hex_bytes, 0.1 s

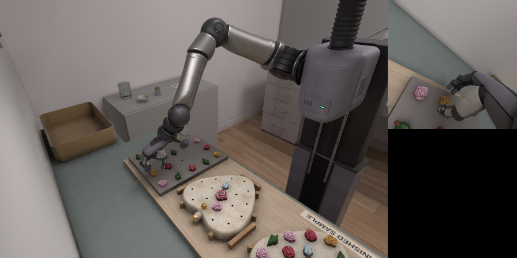R -152 493 592, 1 100 0, -97 1 -22, 33, tips 13 17 104, 20 63 106, 5 62 106, -9 34 55. Base. Camera 569, -2 51 86, 100 5 0

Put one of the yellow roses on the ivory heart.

7DA81C8227F880C822965800800800800800800800800800800800800800800800
